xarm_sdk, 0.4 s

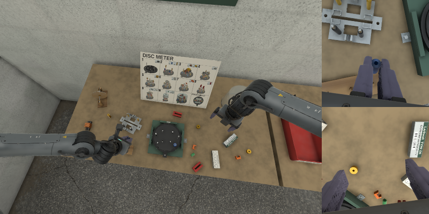R 480 -270 138, 0 0 -100, -56 -83 0, 94. L 344 194 85, 42 -16 -89, -35 -94 0, 14. Base. Head 7 66. Camera 219 7 836, 40 5 -91, 12 -99 0
right.set_servo_cartesian([480.1, -270.4, 138.3, -179.9, 0.0, -34.2])
right.set_gripper_position(850)
left.set_servo_cartesian([344.1, 193.8, 85.0, 179.8, -26.5, -20.6])
left.set_gripper_position(128)
base.move(0.0, 0.0, 0.0)
head.move(7.0, 66.0)

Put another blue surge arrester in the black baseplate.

right.set_servo_cartesian([480.2, -269.9, 138.1, -179.8, 0.0, -34.2])
left.set_servo_cartesian([344.7, 128.2, 92.9, 179.6, -43.0, -25.5])
left.set_gripper_position(88)
